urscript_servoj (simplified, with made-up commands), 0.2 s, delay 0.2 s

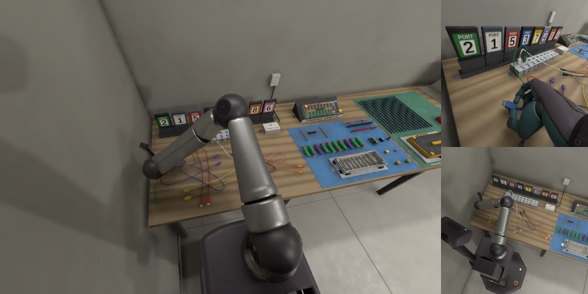R joints -6 68 53 99 71 -78 -6, 532 277 34, 37 26 -89, 56 -83 -1, 4, tips 18 33 107, 19 60 108, 6 46 62, -10 43 55, -22 42 50. Torso joints 684. Base. Camera 16 140 762, 60 -12 -79, -19 -98 0
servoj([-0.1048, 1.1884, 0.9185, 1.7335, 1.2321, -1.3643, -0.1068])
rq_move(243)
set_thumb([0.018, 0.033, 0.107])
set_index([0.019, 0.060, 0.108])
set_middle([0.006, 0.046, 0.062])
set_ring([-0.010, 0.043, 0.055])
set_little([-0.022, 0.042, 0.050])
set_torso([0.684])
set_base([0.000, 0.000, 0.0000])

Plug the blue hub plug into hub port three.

servoj([0.0079, 1.0664, 1.0451, 1.7758, 1.5508, -1.5410, -0.0427])
rq_move(255)
set_thumb([0.020, 0.051, 0.096])
set_index([0.022, 0.043, 0.098])
set_middle([0.006, 0.045, 0.062])
set_ring([-0.010, 0.043, 0.056])
set_little([-0.021, 0.042, 0.051])
set_torso([0.685])
set_base([0.000, 0.000, 0.0001])
